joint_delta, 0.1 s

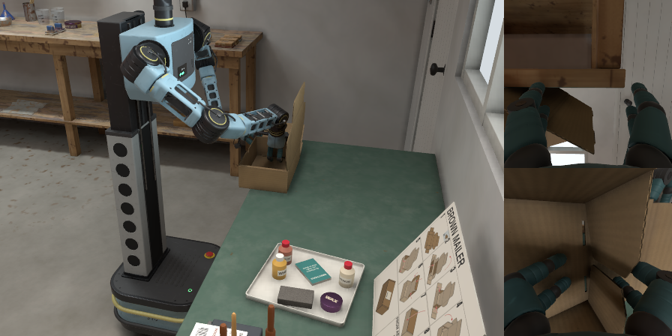R joints 51 5 -78 70 67 -61 -32, 430 132 786, -5 47 -88, 0 88 47, 61, tips 18 -35 123, 19 43 123, -19 42 123, -19 -32 123. L joints -25 58 -47 109 -84 -56 39, 353 282 774, 97 -1 -25, 1 100 1, 112, tips 19 67 131, 19 -66 131, -19 -65 131, -19 66 131. Torso joints 713. Base. Camera 767 -1582 1619, -22 86 -46, 97 25 1

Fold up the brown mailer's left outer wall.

R499499501495502501496510t500487502i500499501m500499501r500486502 L504496499489497504507500i500500501m500499500 B500500500
